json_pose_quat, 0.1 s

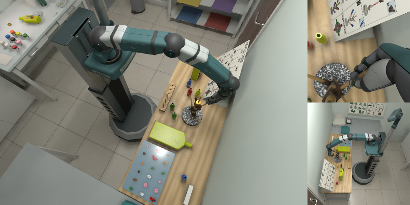R 648 77 212, -51 -39 -77, 59 50 -64, 0, tips 16 40 125, 21 54 125, 4 48 125. Base. Camera 550 -421 1163, -21 35 -91, 91 41 -6
{"arm": {"position": [0.648, 0.077, 0.212], "rotation": [0.158, -0.400, -0.851, 0.301], "gripper": 0.000, "thumb": [0.016, 0.040, 0.125], "index": [0.021, 0.054, 0.125], "middle": [0.004, 0.048, 0.125]}, "base": [0.000, 0.000, 0.000]}

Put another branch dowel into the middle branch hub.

{"arm": {"position": [0.641, 0.072, 0.207], "thumb": [0.015, 0.044, 0.123], "index": [0.021, 0.050, 0.124], "middle": [0.005, 0.047, 0.125]}}
